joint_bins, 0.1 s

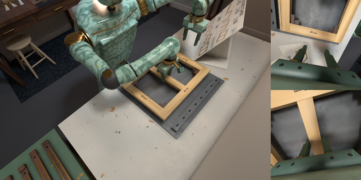R joints 108 9 -77 85 -139 128 29, 556 0 52, 0 0 -100, 1 -100 0, 35. L joints 137 45 -97 102 -110 121 -75, 537 219 153, -1 -1 -100, -100 0 1, 60. Torso joints 130. Base. Camera 835 -448 688, -44 36 -82, 70 71 -7

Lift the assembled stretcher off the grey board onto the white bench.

129 134 128 132 130 128 124 0 128 128 128 128 128 128 128 139 128 128 128 128
